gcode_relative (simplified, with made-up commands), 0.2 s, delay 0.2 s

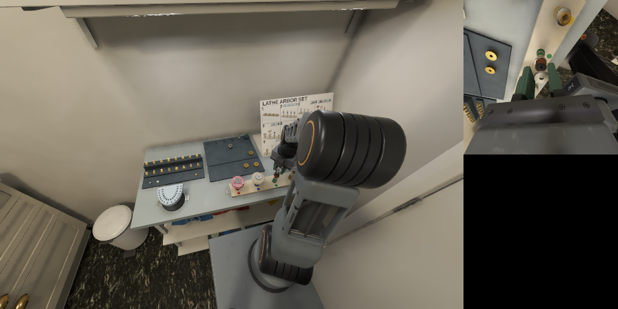R 363 -160 114, 0 0 -100, -84 -54 0, 25. Base. Camera 16 147 664, 65 -16 -75, -24 -97 0

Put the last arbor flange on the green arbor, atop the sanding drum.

G91 G1 X-0.5 Y0.1 Z-5.6 A0.0 B0.0 C0.0 S0.0
